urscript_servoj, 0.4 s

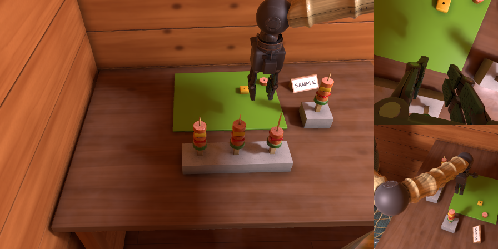R joints 117 48 54 108 103 70 -106, 715 -249 129, 0 0 -100, -37 -93 0, 39. Torso joints 658. Base. Camera 128 193 725, 66 -23 -72, -36 -93 -4
servoj([2.0420, 0.8372, 0.9390, 1.8911, 1.7946, 1.2258, -1.8447])
rq_move(167)
set_torso([0.658])
set_base([0.000, 0.000, 0.0000])

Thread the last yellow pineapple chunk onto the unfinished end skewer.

servoj([1.9457, 0.7486, 0.9580, 1.6310, 1.8331, 1.2117, -2.0058])
set_base([0.000, 0.000, 0.0002])
